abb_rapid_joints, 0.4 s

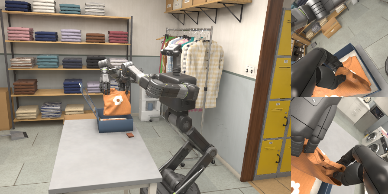R joints 92 35 -61 81 105 -83 -29, 522 -105 282, 1 5 -100, 22 98 5, 4, tips 15 35 125, 23 53 127, 4 55 126, -12 47 122, -28 49 109. L joints 103 16 -75 93 112 -74 -19, 386 -78 282, 1 5 -100, 15 99 5, 5, tips 16 -37 124, 23 -56 126, 4 -57 126, -13 -51 122, -27 -51 109. Torso joints 273. Base. Camera 998 1548 713, -41 -87 -26, -91 42 4
T_ROB_R: MoveAbsJ [92.0,34.6,-61.0,81.3,104.5,-83.2,-28.6], vmax, fine, tool0;
T_ROB_R: g_MoveTo 3.6;
T_ROB_R: Set_thumb [15.4,35.4,125.2];
T_ROB_R: Set_index [23.2,53.0,126.5];
T_ROB_R: Set_middle [3.5,55.1,126.1];
T_ROB_R: Set_ring [-12.5,47.4,121.7];
T_ROB_R: Set_little [-27.6,49.3,109.1];
T_ROB_L: MoveAbsJ [103.4,16.1,-75.3,92.8,111.8,-74.2,-19.1], vmax, fine, tool0;
T_ROB_L: g_MoveTo 5.1;
T_ROB_L: Set_thumb [16.3,-36.5,124.4];
T_ROB_L: Set_index [22.7,-56.2,125.9];
T_ROB_L: Set_middle [4.1,-57.1,126.3];
T_ROB_L: Set_ring [-13.3,-50.8,122.3];
T_ROB_L: Set_little [-27.3,-50.5,109.3];
Set_torso [272.7];
Set_base [0.0,0.0,0.0];

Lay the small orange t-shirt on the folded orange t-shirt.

T_ROB_R: MoveAbsJ [91.4,34.9,-61.0,81.6,104.4,-83.0,-28.8], vmax, fine, tool0;
T_ROB_R: g_MoveTo 0.0;
T_ROB_R: Set_thumb [18.5,67.1,111.0];
T_ROB_R: Set_index [19.1,34.2,118.6];
T_ROB_R: Set_middle [4.1,45.3,121.3];
T_ROB_R: Set_ring [-12.2,47.8,121.3];
T_ROB_R: Set_little [-27.5,49.6,109.1];
T_ROB_L: MoveAbsJ [103.0,15.9,-75.6,92.9,111.3,-73.8,-19.0], vmax, fine, tool0;
T_ROB_L: g_MoveTo 0.0;
T_ROB_L: Set_thumb [18.1,-65.1,112.1];
T_ROB_L: Set_index [20.1,-39.3,118.7];
T_ROB_L: Set_middle [4.7,-45.9,121.0];
T_ROB_L: Set_ring [-12.6,-49.2,121.2];
T_ROB_L: Set_little [-27.2,-50.5,109.3];
